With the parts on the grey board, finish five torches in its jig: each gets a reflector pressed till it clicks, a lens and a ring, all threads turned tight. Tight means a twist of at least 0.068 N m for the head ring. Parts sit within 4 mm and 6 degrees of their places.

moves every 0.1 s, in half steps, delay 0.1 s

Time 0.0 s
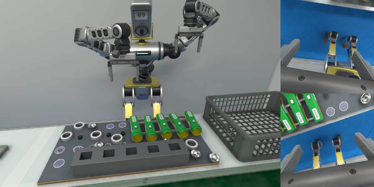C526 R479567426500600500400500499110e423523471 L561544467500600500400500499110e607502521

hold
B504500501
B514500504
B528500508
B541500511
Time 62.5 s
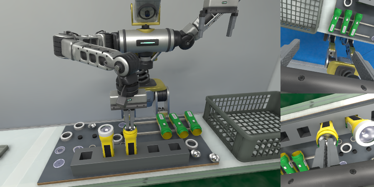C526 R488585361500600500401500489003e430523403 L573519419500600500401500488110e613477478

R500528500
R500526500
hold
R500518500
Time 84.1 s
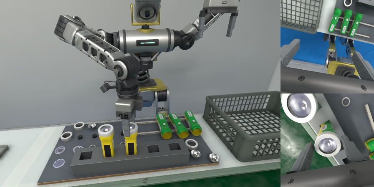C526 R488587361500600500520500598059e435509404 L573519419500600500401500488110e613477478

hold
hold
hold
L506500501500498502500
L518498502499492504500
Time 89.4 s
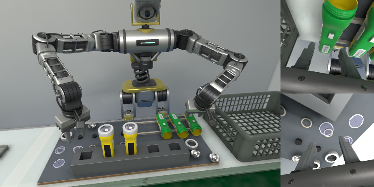C526 R432611375485598512437500422048e400524420 L562610416500581559400500499050e610551435

R502538500502486499500
hold
hold
hold
hold
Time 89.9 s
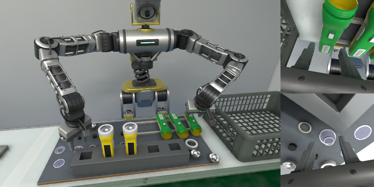C526 R432618375485598512445502417048e402528417 L562610416500581559400500499050e610551435

L500524502
L499550504
L498560501
L500552500
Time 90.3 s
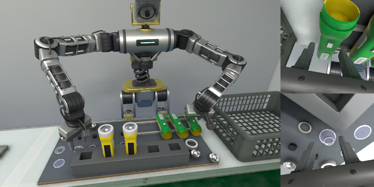C526 R432618375485598512445502417048e402528417 L562617416500581559400500499050e609554435

L500532500
hold
hold
L500500500500500500483
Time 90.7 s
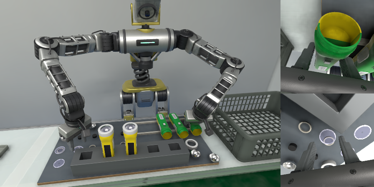C526 R432618375485598512445502417048e402528417 L562623416500581559400500499050e607557435

L500500500
hold
hold
L500500500500500500494
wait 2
L498472500498500500500
L493446494494500501500
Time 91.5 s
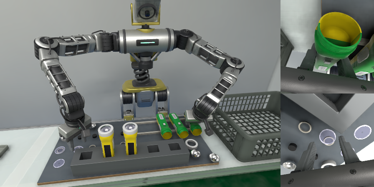C526 R432618375485598512445502417048e402528417 L562623416500581559400500499038e607557435

L477434474478498499500
L459434454460498495500
L448434441450498494500
L443434437446498496500
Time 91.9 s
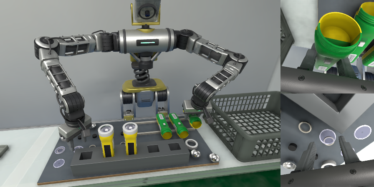C526 R432618375485598512445502417048e402528417 L557610411501590544400502498038e609550434

L443432437446498496500
L445432436446498496500
L443440435445496497500
L441450435445496497500
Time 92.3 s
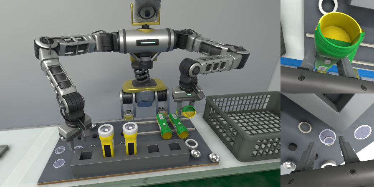C526 R432618375485598512445502417048e402528417 L545596397504600504400504496038e606542429

L438464432445498497500
L434478429446498496500
L430496428445498497500
L431508426445498497500
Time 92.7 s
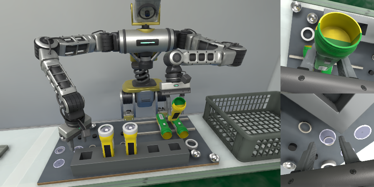C526 R432618375485598512445502417048e402528417 L531588382507593464400504492038e596539422

L429518426445498497500
L430520428447498498500
L442516441455500498500
L457510457467500499500e449512490
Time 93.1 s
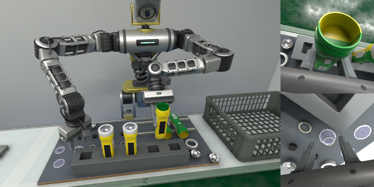C526 R432618375485598512445502417048e402528417 L515590366509571430401501489038e581543416

R500500500 L479508477482500500500e473500494
L496504493e492498498
hold
hold
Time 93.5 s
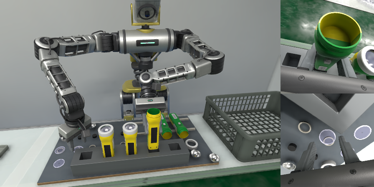C526 R432618375485598512445502417048e402528417 L509592360509558419401500489038e574544415

hold
hold
L500510500
L500518500e494498499
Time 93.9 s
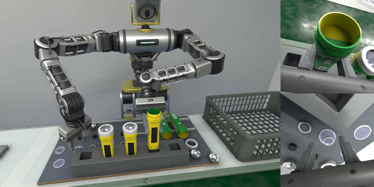C526 R432618375485598512445502417048e402528417 L509592360509559419401500489038e574544415

L500520500e493490496
L500516500e495490497
L500512502
hold
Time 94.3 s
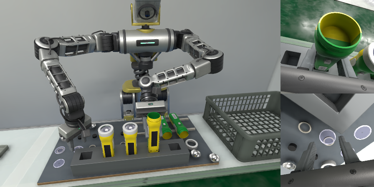C526 R432618375485598512445502417048e402528417 L509596360509559419401500489038e573543414

hold
hold
L500518500e492496498
L500538500e484492496
L500544500e478498497
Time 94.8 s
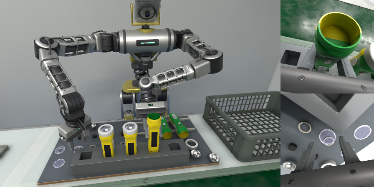C526 R432618375485598512445502417048e402528417 L509598360509559420401500489038e572543414

L500540500e480500497
L500524500e490496498
L500508500502500500513
hold
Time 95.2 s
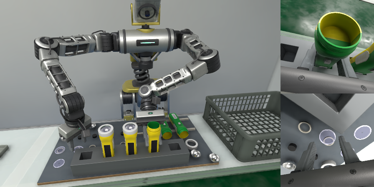C526 R432618375485598512445502417048e402528417 L509606360509559420401500489038e569542414

hold
hold
L498486526
L494472552
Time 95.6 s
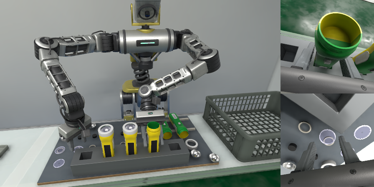C526 R432618375485598512445502417048e402528417 L509606361509559420401500489051e569542414

L491458572506500499500
L494452579516500502500
L510456572528500502500
L532470555538500503496
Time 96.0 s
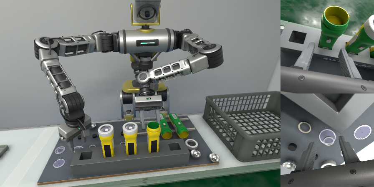C526 R432618375485598512445502417048e402528418 L508597376508566425401500489051e571537413

L569502514542498506500
L598532476544498506500
L613546457542500506500
L616546453542500506500
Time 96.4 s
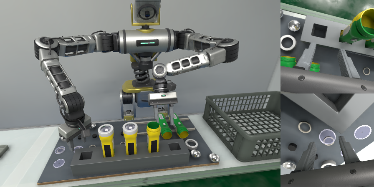C526 R432618375485598512445502417048e402528418 L525599377506586449401500488047e587533417

L615546455542500504500
L615544457542500506500
L615544457542500506500
L610540458538502505500
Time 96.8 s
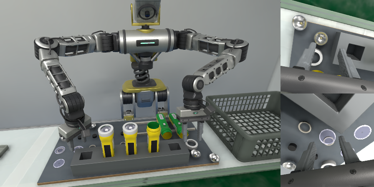C526 R432618375485598512445502417048e402528418 L550609367502598478401500488047e601535424

L588534467532502503500
L563524478522500501500
L531512489512500501500
L509502496
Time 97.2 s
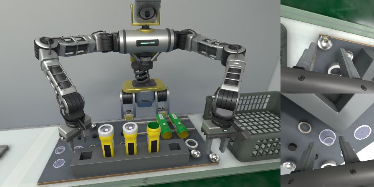C526 R432618375485598512445502417048e402528418 L567615361500600500401500488047e599540423

hold
hold
L502516499499500498500
L502532500
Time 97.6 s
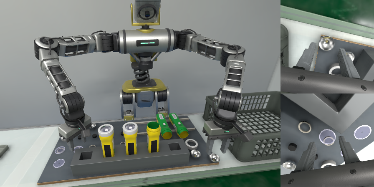C526 R432618375485598512445502417048e402528418 L567615360500600500401500488047e598540423

L502536500
L500530500
L500518500
hold
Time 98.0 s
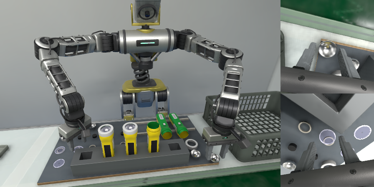C526 R432618375485598512445502417048e402528417 L568622360500600500401500488047e596544422

hold
L500500500500500500489
hold
hold
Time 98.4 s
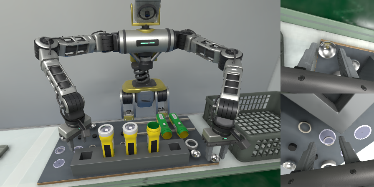C526 R432618375485598512445502417048e402528417 L568623360500600500401500488037e596544422

hold
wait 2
L492476500
L481448502
L452426501
